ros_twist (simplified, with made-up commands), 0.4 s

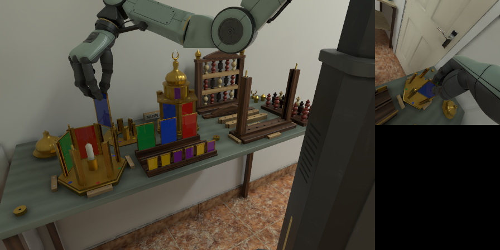R 110 606 233, -4 1 -100, -91 41 4, 0, tips 19 45 148, 30 64 150, 8 64 150, -13 52 67. Base. Camera -457 284 423, 89 12 -43, 13 -99 -1

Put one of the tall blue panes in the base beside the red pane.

twist: {linear: {x: 0.000, y: 0.001, z: -0.019}, angular: {x: 0.00, y: 0.00, z: 0.00}}
gripper: {position: 0.000}
thumb: {thumb_x: -0.003, thumb_y: 0.000, thumb_z: -0.001}
index: {index_x: 0.000, index_y: 0.000, index_z: 0.000}
middle: {middle_x: 0.000, middle_y: 0.000, middle_z: 0.000}
ring: {ring_x: 0.000, ring_y: 0.000, ring_z: 0.000}
cmd_vel: {linear: {x: 0.000, y: 0.000}, angular: {z: 0.000}}
